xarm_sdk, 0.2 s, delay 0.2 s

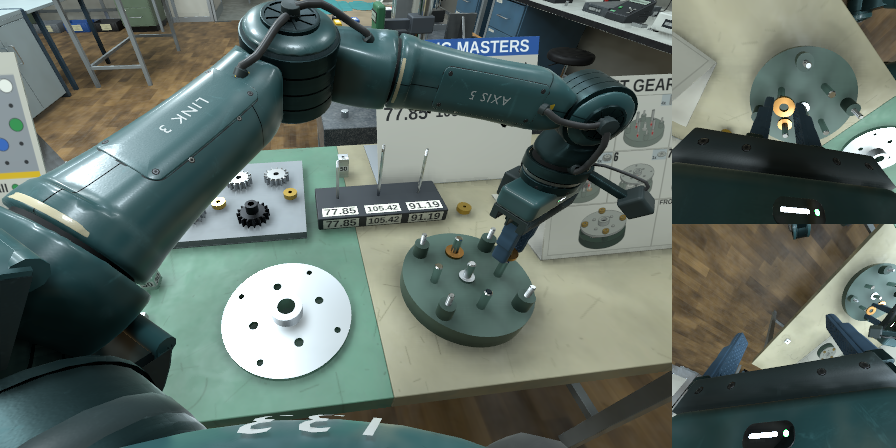R 382 -292 334, 0 0 -100, 0 100 0, 110. L 503 -17 97, -1 0 -100, -90 44 1, 29. Base. Head 30 43. Camera 101 41 444, 63 37 -69, 51 -86 0
right.set_servo_cartesian([382.2, -291.8, 334.0, -180.0, 0.0, 180.0])
right.set_gripper_position(850)
left.set_servo_cartesian([503.0, -16.7, 97.1, 179.7, -0.1, -116.3])
left.set_gripper_position(221)
base.move(0.0, 0.0, 0.0)
head.move(30.5, 43.3)

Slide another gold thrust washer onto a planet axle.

right.set_servo_cartesian([382.1, -291.2, 334.4, -180.0, 0.0, 180.0])
left.set_servo_cartesian([505.9, -20.0, 92.3, 180.1, -0.2, -116.3])
left.set_gripper_position(145)
base.move(-0.1, 0.1, 0.0)
head.move(30.4, 43.3)
